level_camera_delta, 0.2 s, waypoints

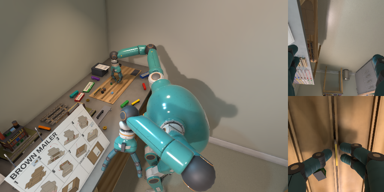R -186 836 1239, 8 100 -3, 92 -9 -37, 13, tips 0 -16 145, 12 15 146, -12 15 147. L -47 659 334, -9 88 -47, 98 -1 -20, 126, tips 0 75 145, 12 -74 147, -12 -74 147. Base. Camera 866, 4 63 78, 100 -6 0

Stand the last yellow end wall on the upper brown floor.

R500501500500501500491t500505500i500496500m500495500 L500500500500499500500 B500501500
